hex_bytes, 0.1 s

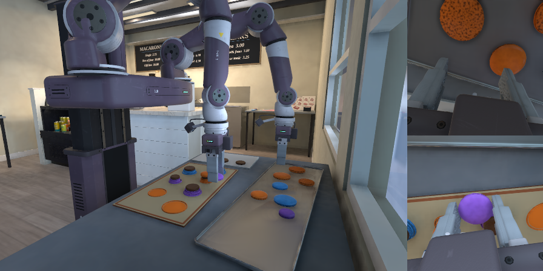R 35 223 588, 1 100 0, -37 1 -93, 45. L 284 228 757, -1 100 0, -37 -1 -93, 71. Base. Camera 285, 0 18 98, 100 0 0

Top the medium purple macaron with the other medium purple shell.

7368497FF8008008008988B17B982C7FC8067F13F7800800800
